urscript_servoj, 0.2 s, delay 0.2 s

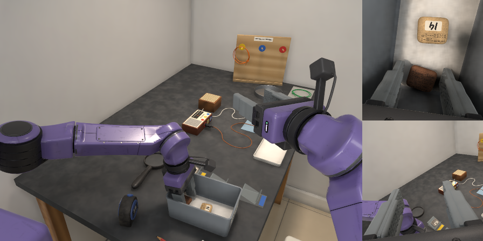R joints 144 108 62 124 110 48 -39, 486 -325 402, 76 64 -13, 64 -77 -3, 56. L joints 82 -19 81 38 70 82 -62, 544 -175 26, 5 -18 -98, -99 9 -7, 51. Torso joints 717. Camera -11 -361 655, 80 29 -53, 34 -94 0
servoj([2.5159, 1.8932, 1.0809, 2.1636, 1.9142, 0.8368, -0.6732]) # right
rq_move(103) # right
servoj([1.4235, -0.3320, 1.4140, 0.6596, 1.2150, 1.4393, -1.0908]) # left
rq_move(117) # left
set_torso([0.717])

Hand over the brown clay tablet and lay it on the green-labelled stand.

servoj([1.4211, -0.3341, 1.4133, 0.6555, 1.2146, 1.4378, -1.0919]) # left
rq_move(226) # left
